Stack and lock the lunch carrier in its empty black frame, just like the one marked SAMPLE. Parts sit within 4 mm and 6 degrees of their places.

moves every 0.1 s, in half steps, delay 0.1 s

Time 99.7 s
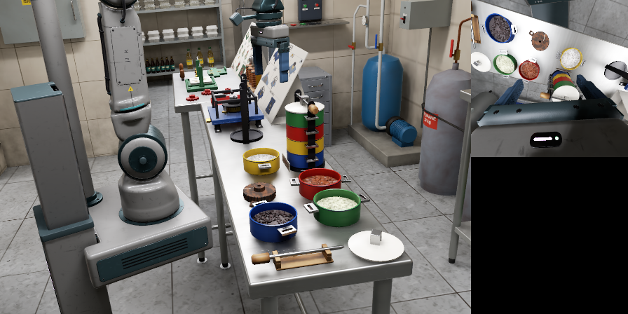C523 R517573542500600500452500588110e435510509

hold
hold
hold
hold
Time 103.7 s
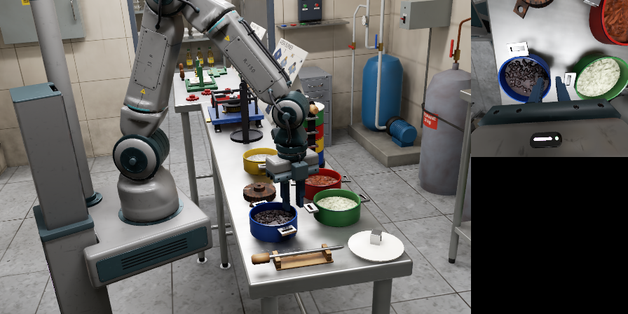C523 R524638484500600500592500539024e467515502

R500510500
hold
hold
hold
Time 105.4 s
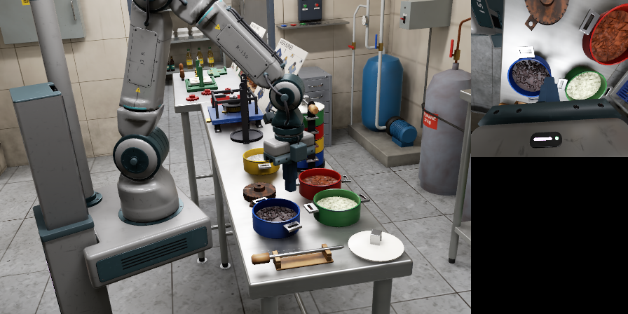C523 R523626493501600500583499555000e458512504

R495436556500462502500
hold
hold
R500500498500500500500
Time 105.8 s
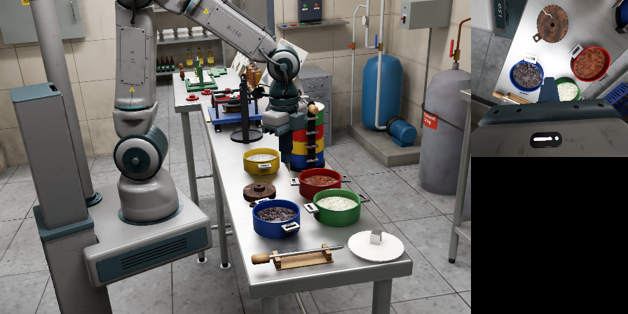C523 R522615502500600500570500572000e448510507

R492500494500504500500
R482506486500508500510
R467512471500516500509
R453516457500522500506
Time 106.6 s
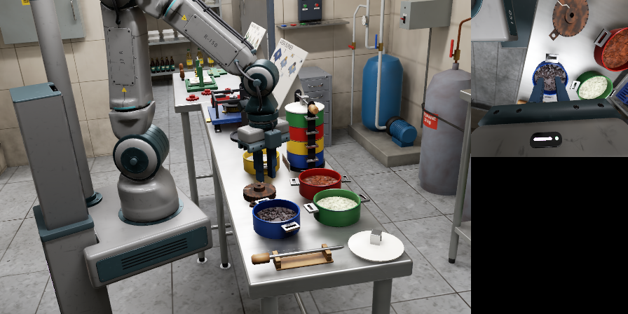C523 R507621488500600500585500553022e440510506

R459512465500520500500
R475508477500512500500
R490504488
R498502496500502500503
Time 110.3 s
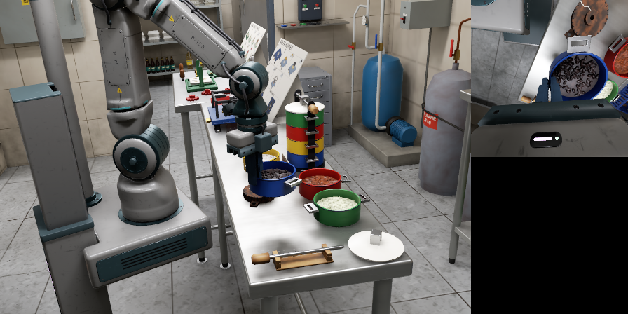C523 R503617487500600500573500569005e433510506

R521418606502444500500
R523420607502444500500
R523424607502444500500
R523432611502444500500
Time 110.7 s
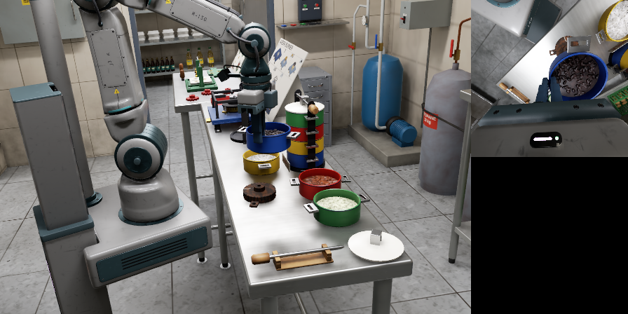C523 R507601508500600499540501591005e425510507

R523444615502444500500
R525460621502444500500
R525470627502444500500
R525478631502444500500
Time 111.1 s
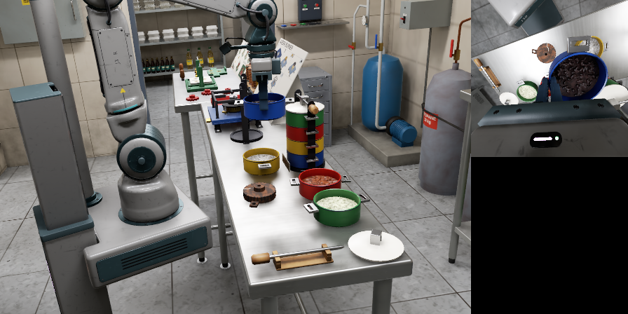C523 R512589531500600499501501600005e430510507

R525482631502444500500
R525486629502444500500
R527486629502444500500
R525484631502444500500
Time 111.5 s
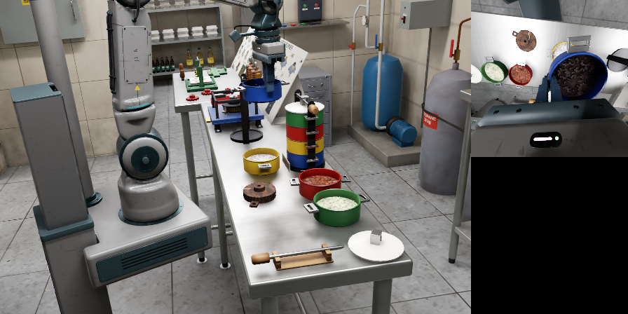C523 R517585558500600499462501592005e444510513

R525484631502444500500
R523484629502444500500
R525484629502446500500
R525484629502446500500
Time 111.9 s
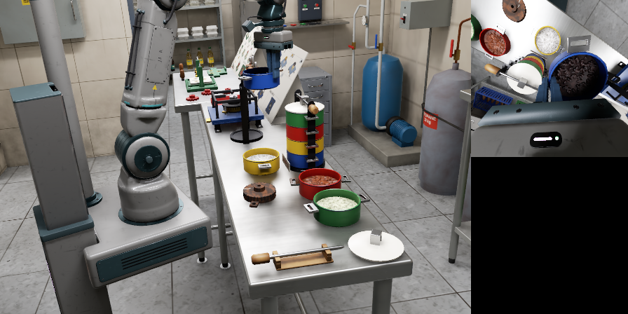C523 R521582581500600499432501573005e460514523

R525486629502444500500
R525488627502444500500
R523492619502446500500
R519502602502452500500
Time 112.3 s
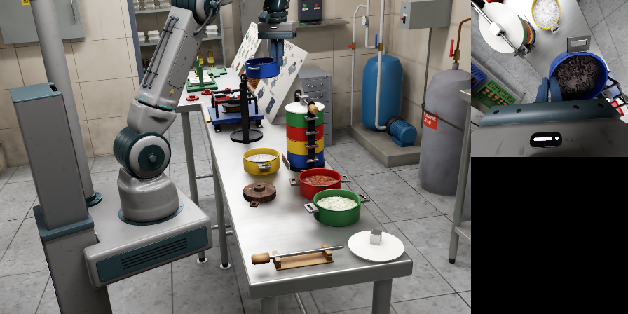C523 R527579611500600499407500536005e476525540

R514510578502458500500
R507516546502470500500
R505516522502480500500
R502508506
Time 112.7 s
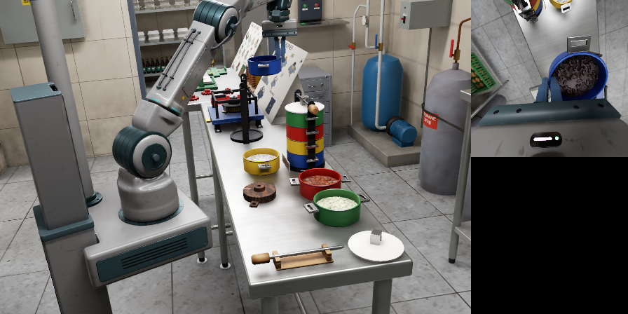C523 R530581628500600500400500507005e484538555

hold
hold
hold
hold
R488494504
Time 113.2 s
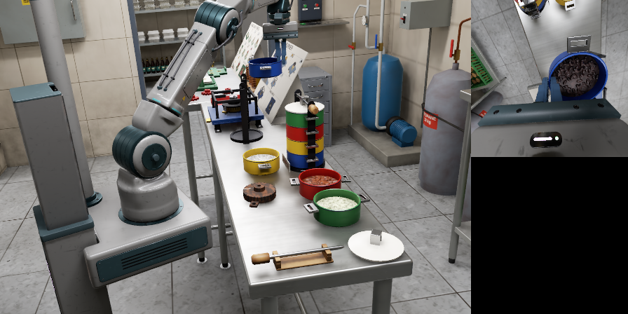C523 R530582629500600500400500503005e485538555

R476488511500500502500
R457484523
R441486531
R431496538500500502500
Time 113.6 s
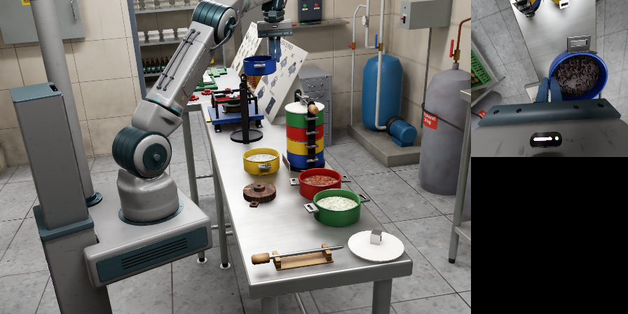C523 R524580632500600500400500503005e483538556

R433504536e482496510
R449510527e488498506
R468510515
R484506506
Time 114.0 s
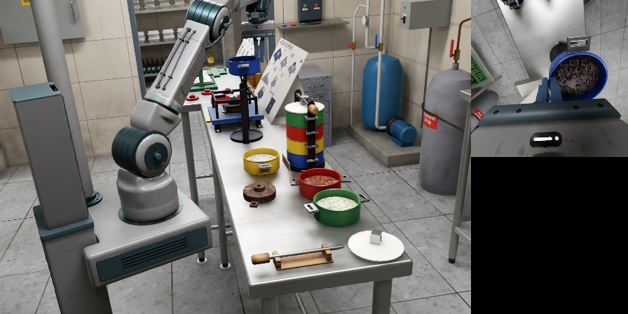C523 R512581639500600500400500503005e479537559

hold
hold
hold
R500498498
hold
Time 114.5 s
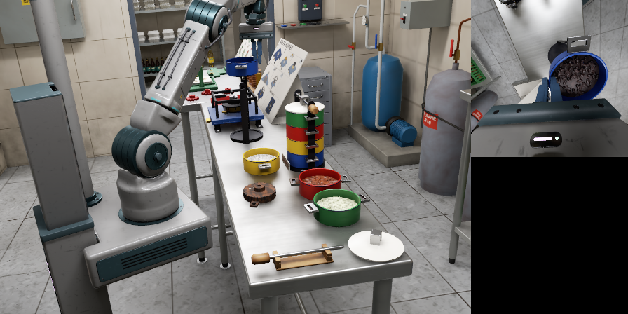C523 R511582639499600500400499503005e478537559

hold
R500504498
R500512498
R502526498
R502538498
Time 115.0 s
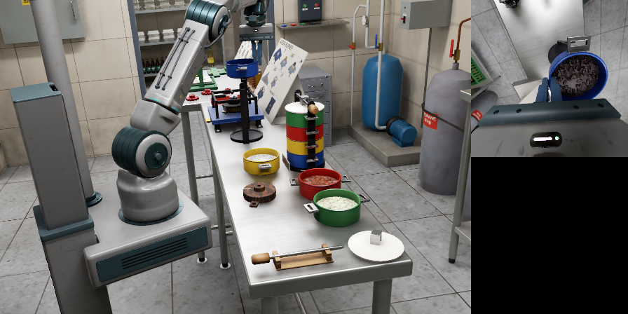C523 R511583639499600500400499503005e478536558

R500546498
R500550498
R500554498
R500558498
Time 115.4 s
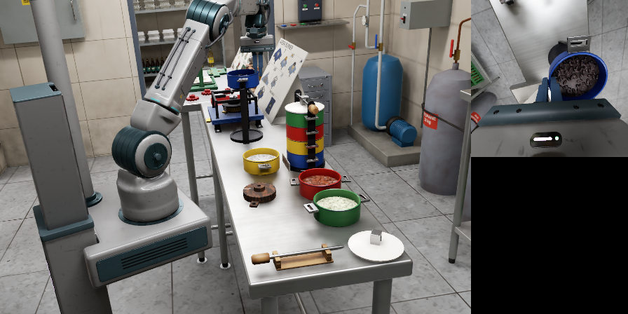C523 R511593639500600500400499503005e479536557

R498566500
R498574500
R500582500
R500584498
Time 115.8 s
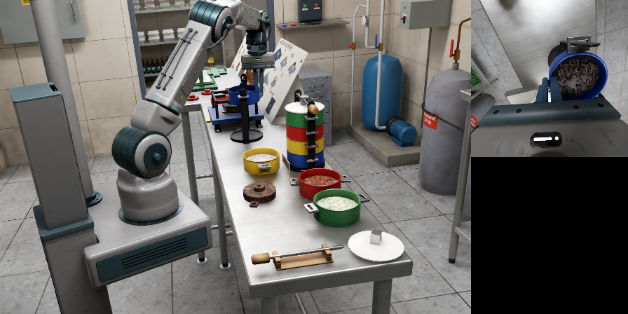C523 R511609639499600500400499503005e480537557

R498586498
R498586498
R500578498
R500568498
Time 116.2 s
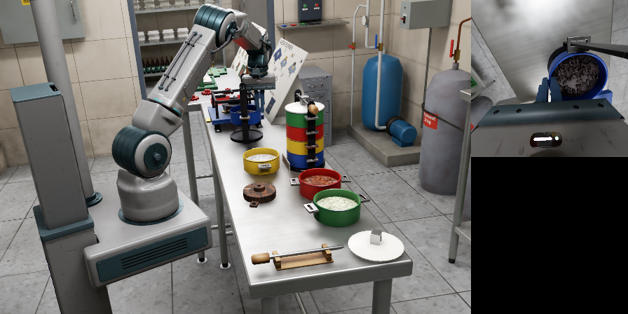C523 R511627639499600500400499503005e483541560

R498552500
R498536500
R500520500
R500508498
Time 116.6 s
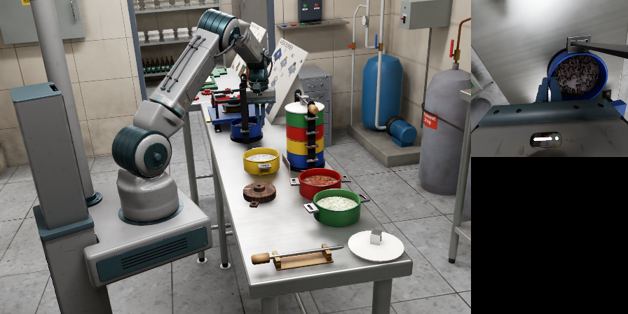C523 R511638639499600500400499503005e485544562

hold
hold
R500502500500500500520
hold
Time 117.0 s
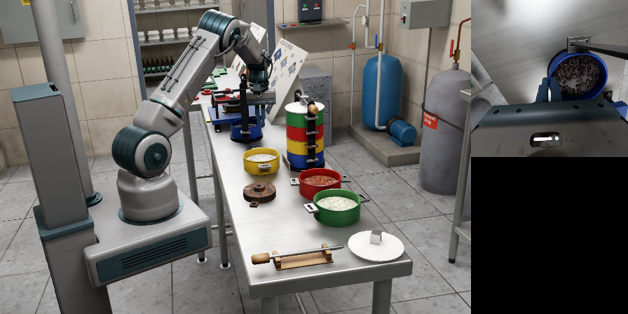C523 R511638639499600500400499503006e485545562

hold
hold
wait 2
R500492498
R500480498
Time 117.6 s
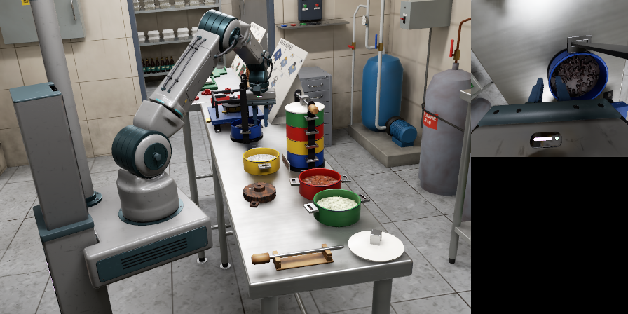C523 R511639639499600500400499503025e485545562

R498456500
R500434500
R500410500
R500392500500498500500
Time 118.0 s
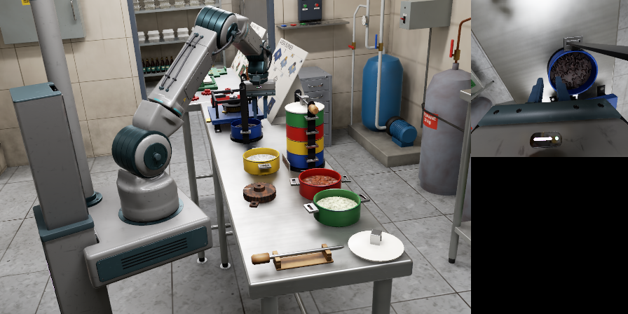C523 R511628639499600500400499503025e484542561

R500376502500496500500
R500370500500496500500
R500374494500496500500e490484486
R498384484498496500500
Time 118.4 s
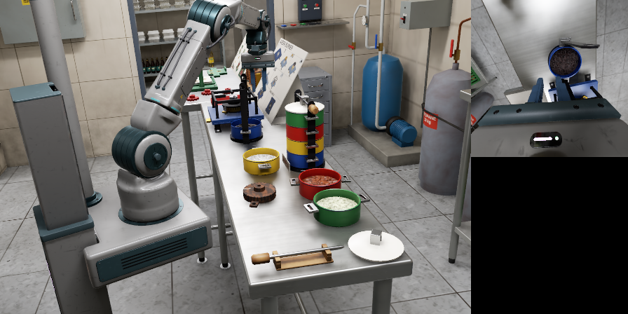C523 R511603639500600501400500501025e480537557

R493410460498496500500
R486436434500496500500
R482470404500496500500
R479498386500496500500
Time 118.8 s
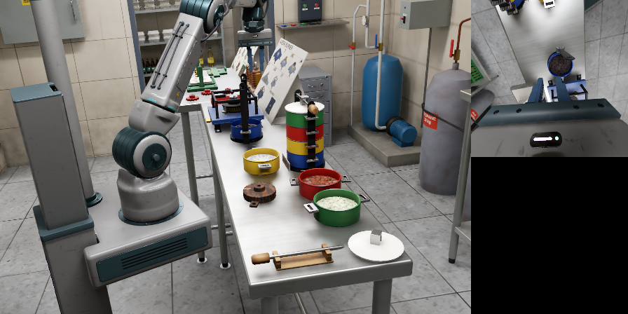C523 R509586629500600501400500497025e476530550

R477526383498496500500
R477544385498496500500
R477560389500496502500
R479570390500496502500
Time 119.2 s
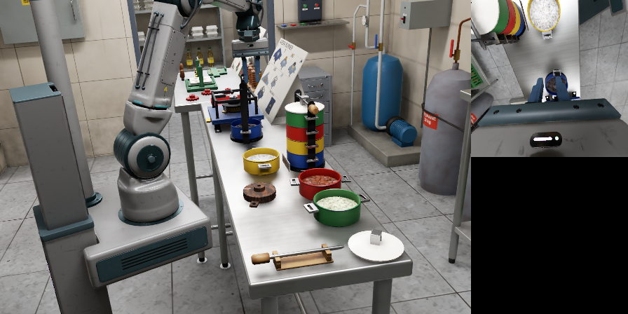C523 R505591608500600500400500495025e465518531

R479574392498496500500
R477574395498496500500
R477574395498496500500
R479572394500496500500
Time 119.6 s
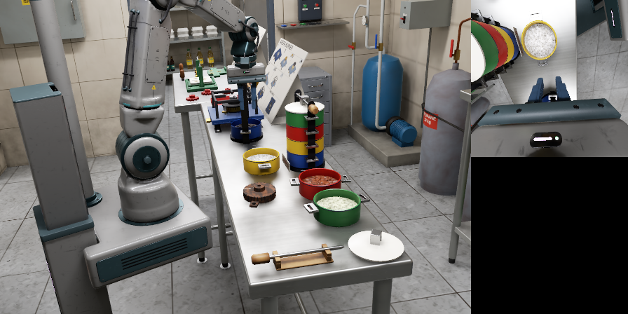C523 R500608583500600500400500492025e454512520

R482566404500496500500
R484556418500496500500
R487540440
R493526462
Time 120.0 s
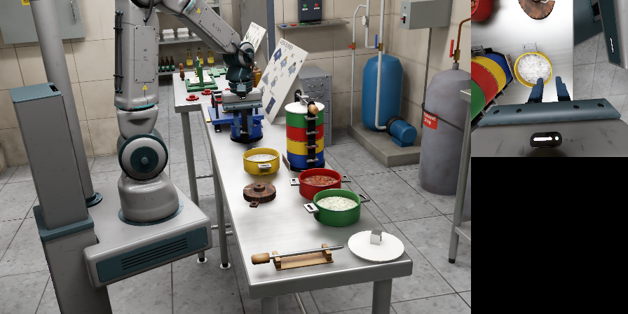C523 R496621565500600500401500489025e446511515

R498510482
R500504494498500500500
R500500500
hold
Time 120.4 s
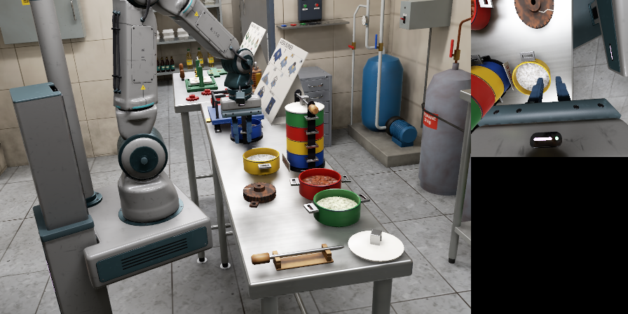C523 R496623561500600500401500489025e445510514

hold
hold
R500508506
R498518510
R498534516
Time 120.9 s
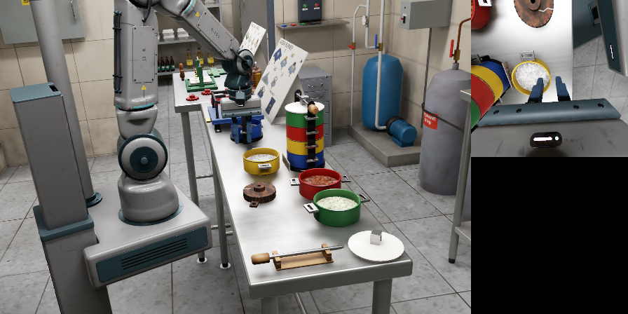C523 R496624562500600499401500489025e445511515

R496548520
R498556520
R498554516
R500544510
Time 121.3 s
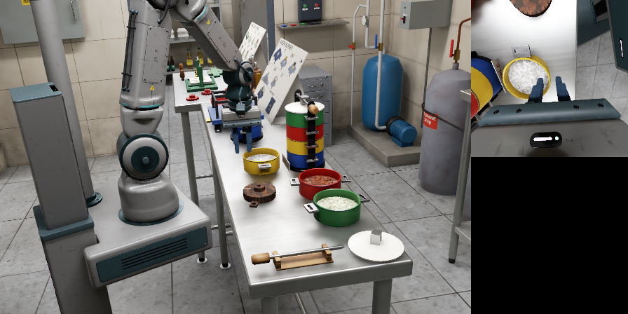C523 R495634566500600499401500489025e454512518

R500532504
R500520500
R500510498
R500504500
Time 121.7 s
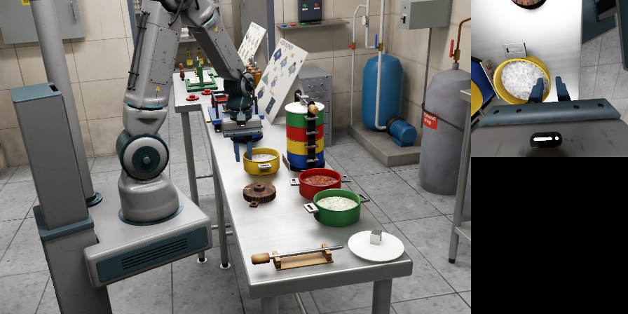C523 R495640566500600499401500489025e461514521

hold
hold
R500500500500500500476
hold
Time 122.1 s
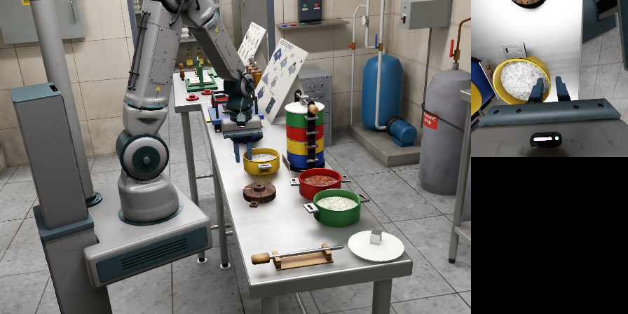C523 R495641566500600500401500489025e461514522

hold
hold
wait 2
R500490500
R500476502
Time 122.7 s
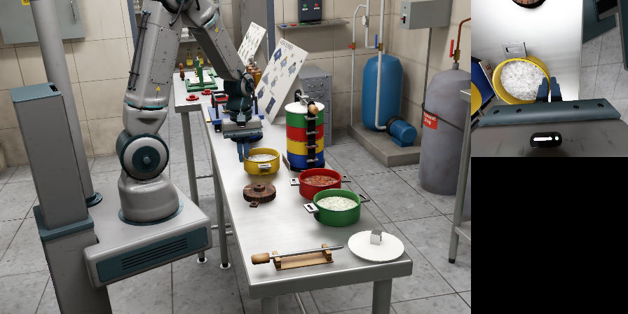C523 R495641567500600500401500488005e461514522

R498452510
R498430518500502498500
R497402530500504498500
R497386538500504500500
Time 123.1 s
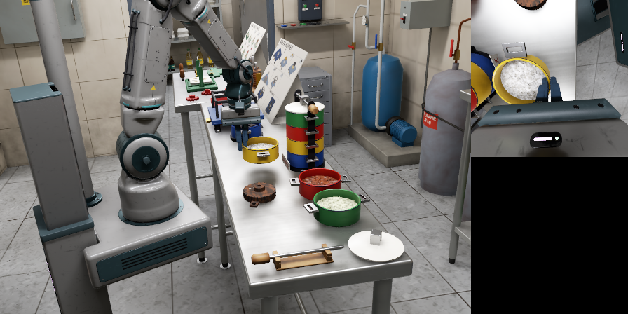C523 R495630569500600499401500490005e455513519

R495376544502504500500
R495376546502504500500
R493376548500504500500
R493378548500506500500
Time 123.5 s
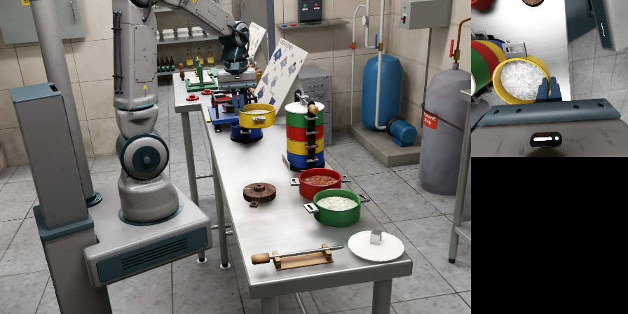C523 R494604578499600500400499493005e444510516

R493386554
R491398560500504498500
R490426578500504498500
R488456594500506500500
